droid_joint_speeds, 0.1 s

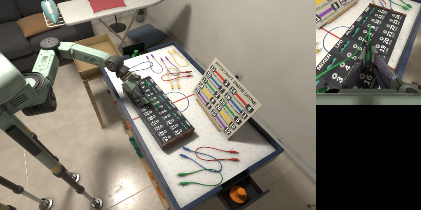R joints -56 91 90 128 82 45 11, 631 -224 849, 13 -70 -70, -98 -18 0, 11. Torso joints 603. Base. Camera 155 -723 1660, 47 41 -78, 66 -75 0

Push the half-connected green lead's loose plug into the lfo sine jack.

[0.17, 0.25, -0.08, -0.08, -0.15, 0.28, -0.15, 0.94, -0.001, 0.000, 0.000, 0.00]
